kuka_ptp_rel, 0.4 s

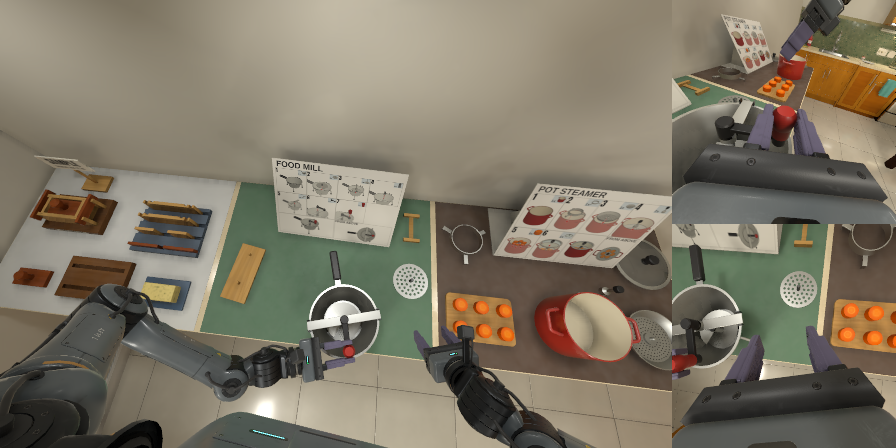R joints 15 78 -90 143 21 -52 -128, 240 -225 235, 47 18 -86, 35 -94 0, 60. L joints 26 39 -123 104 45 10 -156, 161 -32 188, 35 -92 -16, -94 -35 1, 31. Torso joints 697. Base. Camera 215 11 942, 36 7 -93, 20 -98 0

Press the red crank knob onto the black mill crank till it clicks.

L: PTP_REL {A1 0.08, A2 0.07, A3 -0.01, A4 0.11, A5 -0.10, A6 -0.12, A7 0.04}
L: GRIP(47.7)
